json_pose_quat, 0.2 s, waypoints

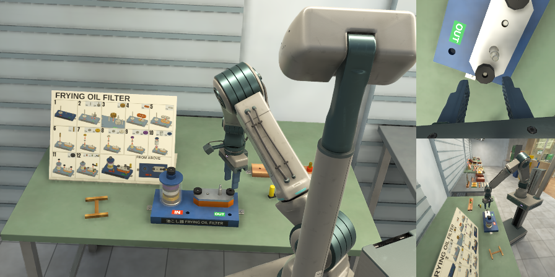R 554 -37 120, 0 -1 -100, 100 2 0, 40. Base. Camera -513 563 1060, 76 -36 -54, -41 -91 4
{"arm": {"position": [0.554, -0.037, 0.120], "rotation": [0.001, 0.699, 0.715, -0.003], "gripper": 0.040}, "base": [0.000, 0.000, 0.000]}

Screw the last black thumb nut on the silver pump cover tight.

{"arm": {"position": [0.555, -0.037, 0.120], "rotation": [-0.005, 0.317, 0.949, -0.005]}, "base": [0.000, 0.000, 0.001]}
